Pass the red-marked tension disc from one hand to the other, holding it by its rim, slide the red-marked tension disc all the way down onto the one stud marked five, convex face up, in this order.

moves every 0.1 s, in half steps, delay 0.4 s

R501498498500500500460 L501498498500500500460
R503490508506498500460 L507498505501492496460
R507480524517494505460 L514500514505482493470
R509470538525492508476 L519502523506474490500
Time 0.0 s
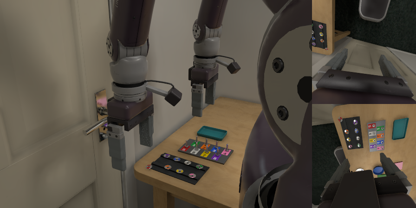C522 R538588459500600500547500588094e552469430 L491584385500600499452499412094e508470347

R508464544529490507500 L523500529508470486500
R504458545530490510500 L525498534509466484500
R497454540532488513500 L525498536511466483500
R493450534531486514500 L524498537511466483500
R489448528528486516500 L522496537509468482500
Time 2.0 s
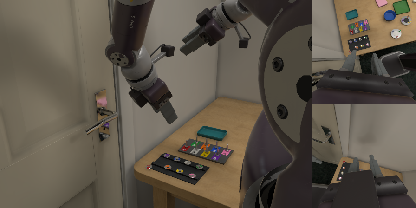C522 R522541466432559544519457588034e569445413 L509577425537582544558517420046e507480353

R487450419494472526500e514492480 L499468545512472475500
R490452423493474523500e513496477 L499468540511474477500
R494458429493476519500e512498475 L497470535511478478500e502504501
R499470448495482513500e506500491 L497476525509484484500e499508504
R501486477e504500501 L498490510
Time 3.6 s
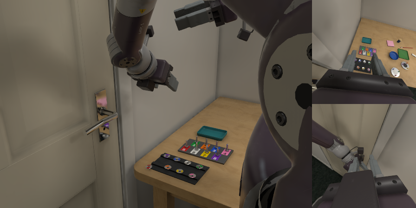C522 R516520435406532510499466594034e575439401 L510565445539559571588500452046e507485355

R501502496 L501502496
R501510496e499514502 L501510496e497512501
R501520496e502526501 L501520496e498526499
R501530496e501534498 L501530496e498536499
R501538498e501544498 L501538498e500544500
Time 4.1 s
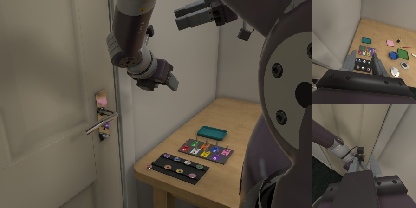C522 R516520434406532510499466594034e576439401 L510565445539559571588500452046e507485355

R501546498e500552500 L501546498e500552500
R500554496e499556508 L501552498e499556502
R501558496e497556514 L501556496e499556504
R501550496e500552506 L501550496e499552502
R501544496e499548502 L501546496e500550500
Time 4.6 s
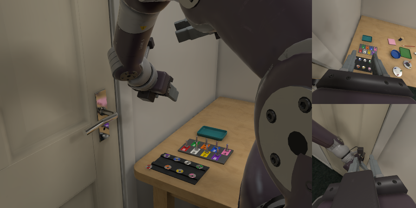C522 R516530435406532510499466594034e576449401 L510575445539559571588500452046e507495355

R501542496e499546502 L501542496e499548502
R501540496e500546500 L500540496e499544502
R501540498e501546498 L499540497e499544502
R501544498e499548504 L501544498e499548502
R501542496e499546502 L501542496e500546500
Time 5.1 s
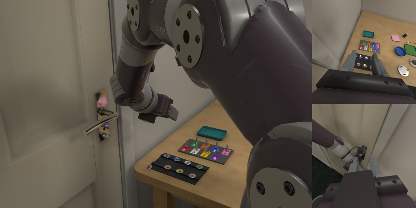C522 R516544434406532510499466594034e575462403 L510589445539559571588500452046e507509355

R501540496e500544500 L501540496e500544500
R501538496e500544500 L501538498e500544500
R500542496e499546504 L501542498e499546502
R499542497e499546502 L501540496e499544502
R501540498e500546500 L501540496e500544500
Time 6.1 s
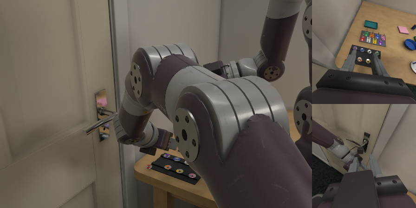C522 R516567434406532510499466594034e575486402 L510613445539559571588500452046e507532355

R501518496e501526492 L501516498e500524500
Re500512500 L501506498
hold
hold
hold
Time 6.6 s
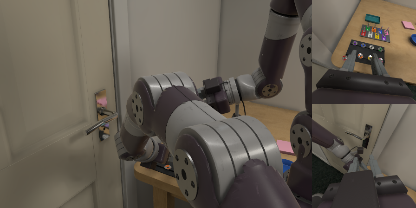C522 R516576434406532510499466594034e575494401 L510622445539559571588500452046e507541355

hold
L483508510500494496481
L466520525501490492500
L458528531501488492500
L457528532499486491500
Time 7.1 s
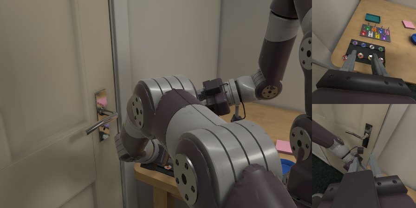C522 R516577435406532510499466594034e576496401 L510622445539559571588500452046e507542355

L459526533499486491500
L462524530501486492500
L474524518502490494500
L486522507
L495516502
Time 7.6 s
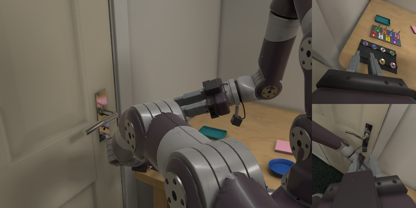C522 R516577435406532510499466594034e576495401 L501628452536557574592493460027e504553357

L498508499502498501500
hold
L501500498
L501500498
hold
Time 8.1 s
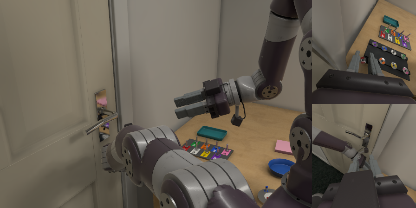C522 R516577435406532510499466594034e576495401 L496634456534555576593490465027e502566358

hold
hold
L501500496
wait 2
L501500496500500500497
hold
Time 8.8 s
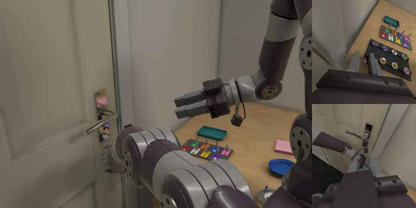C522 R516577434406532510499466594034e576496401 L496635456534555576593490466027e502566358

L499500497500500500497
hold
L499500497499500502497
hold
hold
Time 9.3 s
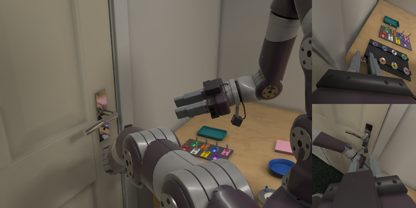C522 R516577434406532510499466594034e576496401 L496635456534555576593490466022e502566358

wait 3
L500502496
L499502493
L498502488
L499502487
L503502488498500499500
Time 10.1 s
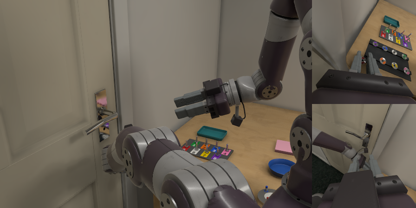C522 R516577434406532510499466594034e575496401 L496635456534555576593491466019e502566358

L504502489
L506502490
L506502491
L507500492
L507500492
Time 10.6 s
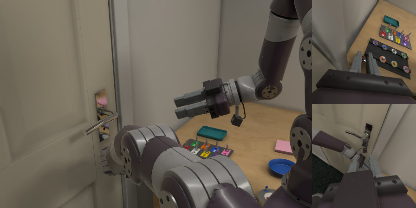C522 R516577434406532510499466594034e575496401 L495634454534555577594490466019e501564358

hold
L506500496
hold
hold
hold
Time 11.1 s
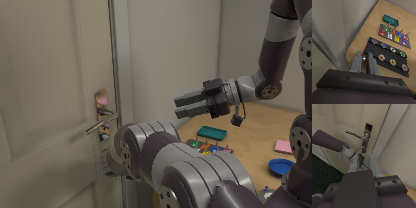C522 R516577434406532510499466594034e576496401 L496634453533555576594490466019e501562357

L505496498
L505492498500500500500
L501490503502496505500
L498490506503494510500
L497494507504492512500
L496498505502492512500
L497498501502496507500
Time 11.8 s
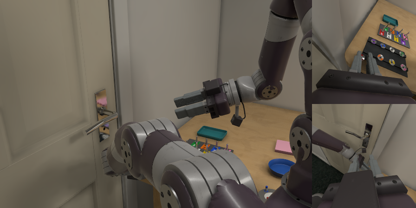C522 R516577435406532510499466594034e576496401 L497634453533555576594491466019e502561358

hold
hold
hold
L498496506500496500487
L495494513500492500500
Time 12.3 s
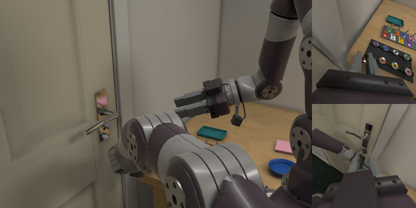C522 R516577435406532510499466594034e576496401 L496633455524556579596499471019e504559358

L493494519502490501500
L490492520502490501500
L492498514
L494502509501496503500
L497506503
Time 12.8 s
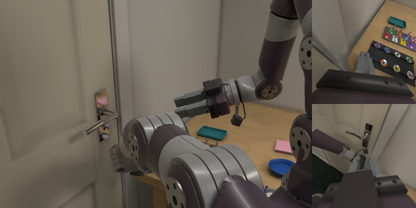C522 R516577435406532510499466594034e576496401 L495633458520556580597500476001e505560359

L500506500500500500500
L500506496
hold
L498500493
L499498491
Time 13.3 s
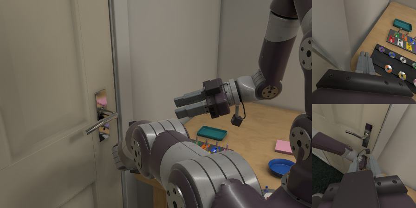C522 R516577434406532510499466594034e576496401 L493634461518556581598500479001e505564360

L499498491
L499498491
L497498490
L497496490
L499498491
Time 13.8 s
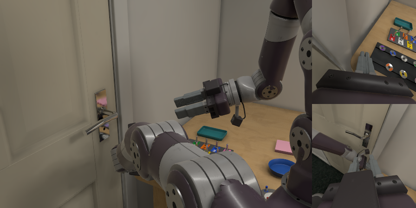C522 R516577434406532510499466594034e576496401 L493635459518556581598500478001e505563359

L499498491
hold
L500498494
hold
hold
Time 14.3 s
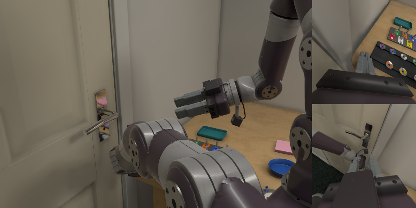C522 R516577434406532510499466594034e576496401 L492635458518556581598500479001e504562359

hold
L501496498
L501492498
L501488496
L501486496
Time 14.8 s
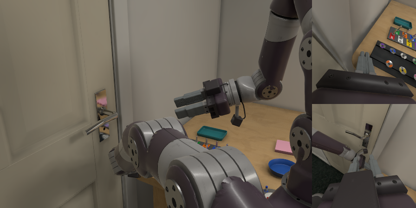C522 R516577435406532510499466594034e576496401 L492635457518556581598500479001e504562358

L501486498
L501484498
hold
hold
hold
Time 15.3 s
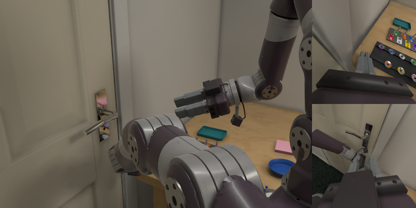C522 R516577434406532510499466594034e576496401 L492633457518556581598500479001e504560358

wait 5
L503498497502506501525
L507498494503516499500
L510498491504524500500
L511500487504528500500
L510500487503528499500
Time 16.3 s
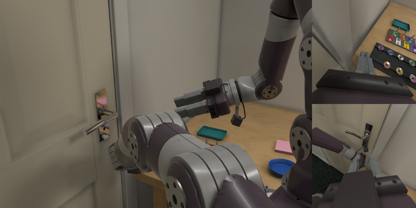C522 R516577435406532510499466594034e576496401 L492632457518556581598500478001e504559358

L509502488503526499500
L508502490503518499500
L506504491503510499500
L504502495501506498500
L501500496500504500500
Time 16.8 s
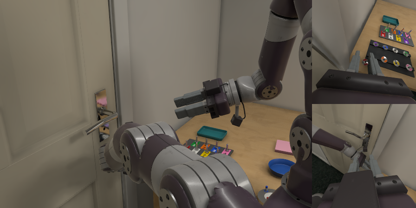C522 R516577434406532510499466594034e576496401 L494632455536554576590500457026e500567357

hold
hold
hold
L504500495
L505502493501502498500
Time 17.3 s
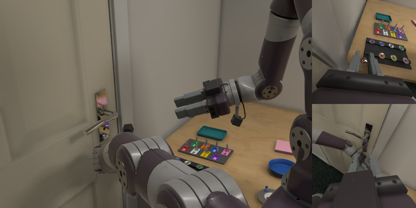C522 R516577435406532510499466594034e576496401 L495633454543553573586500450026e499570357

L504504495
L501506496
hold
L501500498
L501500498
hold
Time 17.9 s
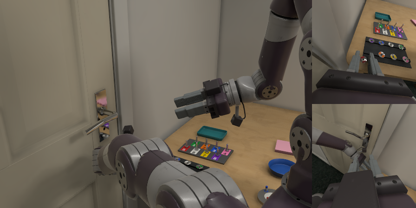C522 R516577434406532510499466594034e576496401 L496634454544553573586500449026e499572357

hold
L501500496499500502497
hold
L501500498500500500497
hold
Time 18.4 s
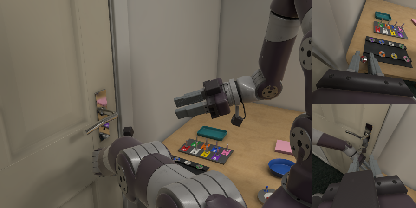C522 R516577434406532510499466594034e576496401 L496635454544552573586500449026e499573357

hold
L501500498500500500497
hold
L501500498500500500496
L501500498499498502509
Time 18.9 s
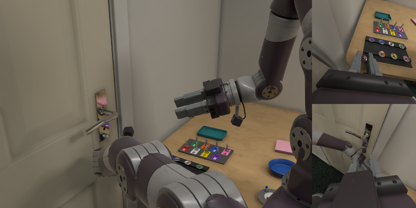C522 R516577434406532510499466594034e576496401 L496635454544553573586500449021e499573357

L501502496499498502500
L503500497500500500497
L501500496500500500490
hold
L501500498500500500510
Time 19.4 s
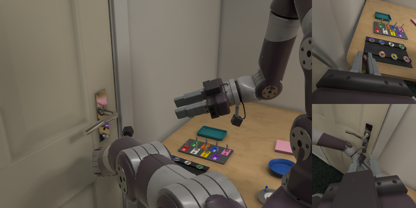C522 R516577434406532510499466594034e576496401 L495635454543553573586500449019e499573357

L501498498
hold
hold
hold
hold
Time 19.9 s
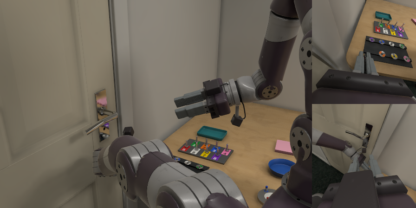C522 R516577434406532510499466594034e576496401 L495635454543553573586500449018e499572357

L500498496
hold
L499498493
hold
L499498493
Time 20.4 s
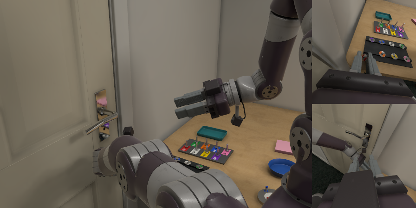C522 R516577434406532510499466594034e576496401 L496635454543553573586500449018e499572357

hold
hold
L500498496
hold
hold
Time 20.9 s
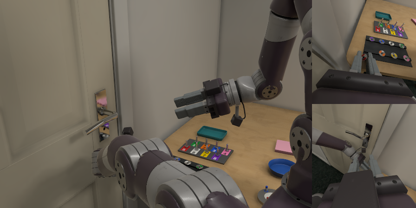C522 R516577434406532510499466594034e576496401 L495635453543553573586500449018e498571357

hold
hold
L501498498500500500511
hold
hold
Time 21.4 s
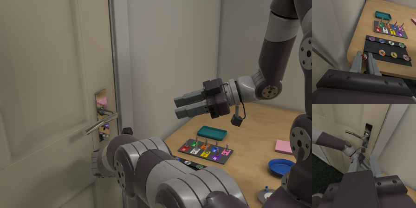C522 R516577434406532510499466594034e576496401 L495635453543553573586500449018e498571357

hold
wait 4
L509496495500504500540
L519494490500510500540
L524494488500512500540
L527496487500514500528
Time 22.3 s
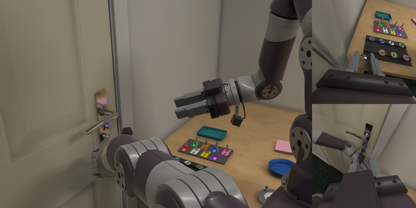C522 R516577434406532510499466594034e576496401 L495635453543553573586500449029e498571357

L524498488500514500500
L522500489500512500500
L516500491500508500500
L511500494500506500500
L507498494
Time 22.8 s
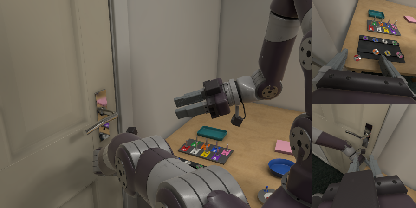C522 R516577435406532510499466594034e576496401 L500635450551553568580500440094e499570357

hold
hold
L501498498
hold
hold
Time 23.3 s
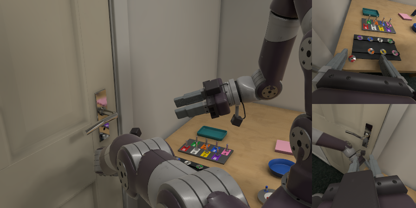C522 R516577435406532510499466594034e576496401 L503635449554553565577499437094e499571357

L502498494
L505498493
L506498491
L506498490
L504498489
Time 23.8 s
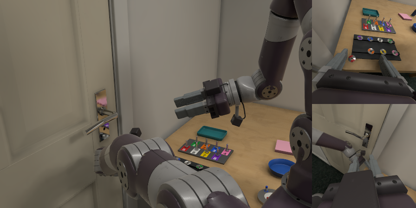C522 R516577435406532510499466594034e576496401 L503635449554553565577500437094e499571357

L504498489
L504498489
L506498490
L508498490
L510498491500502500500
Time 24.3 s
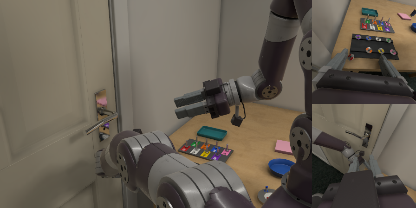C522 R516577435406532510499466594034e576496401 L504635447554553565577500437093e499567357

L507498492
L506498496
L503498497
hold
hold
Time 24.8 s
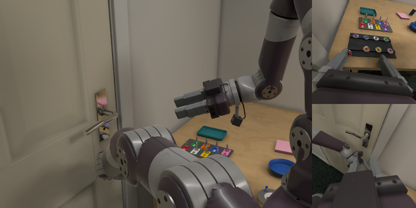C522 R516577434406532510499466594034e576496401 L505635446554553565577500436093e500564357

L501498496
hold
L500498496
hold
L500496496
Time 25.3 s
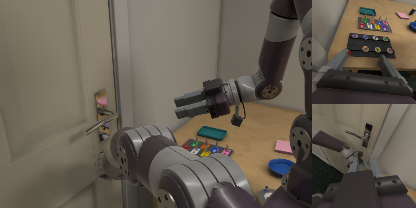C522 R516577435406532510499466594034e576496401 L506635446554553565577500436093e500564357

L500496496
hold
L500498496
hold
L500498496
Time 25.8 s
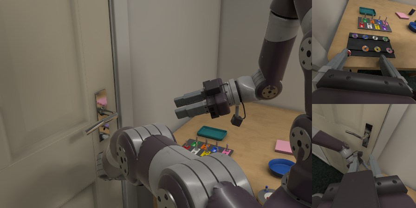C522 R516577435406532510499466594034e576496401 L505635445554553565577500436094e500564357

L500496496
hold
hold
hold
L496494505500494500460
